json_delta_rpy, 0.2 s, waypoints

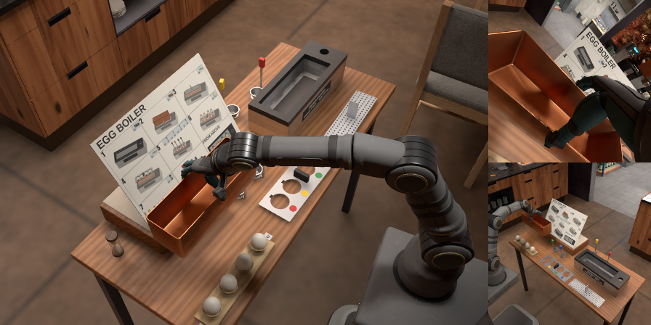R 592 107 276, 0 0 -100, 99 -17 0, 81, tips 12 -11 102, 18 96 99, 4 96 101. Base. Camera 208 680 1180, 28 -58 -77, -90 -44 -1

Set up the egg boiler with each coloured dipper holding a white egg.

{"arm": {"position": {"x": 0.1, "y": 0.0, "z": 1.7}, "rotation": {"roll": 0.0, "pitch": -0.1, "yaw": 0.0}, "thumb": {"thumb_x": -1.2, "thumb_y": 19.0, "thumb_z": 3.0}, "index": {"index_x": -0.5, "index_y": -12.5, "index_z": 4.1}, "middle": {"middle_x": -0.1, "middle_y": -10.0, "middle_z": 1.4}}, "base": {"forward": -1.2, "left": -52.5, "turn_left": -1.4}}
